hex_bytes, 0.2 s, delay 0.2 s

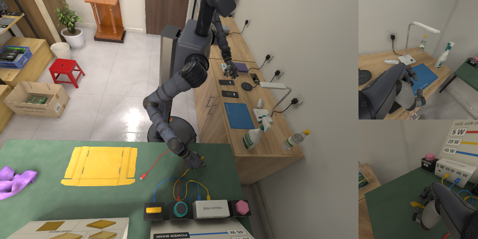R 240 870 347, 52 78 34, 55 0 -83, 2, tips 17 34 107, 18 57 109, 7 45 62, -10 43 55, -22 42 50. L 481 756 958, -26 64 -72, -94 0 34, 13, tips 18 -27 106, 17 -67 108, 6 -44 74, -10 -40 66, -21 -39 60. Base. Camera 917, 10 81 58, 99 -13 0

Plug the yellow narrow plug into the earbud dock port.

8468D282B6D087C94EFFF800800800800800800800800800800800800800800800800800800800800800DD0800800800800800800800800800800800800800800800800800800
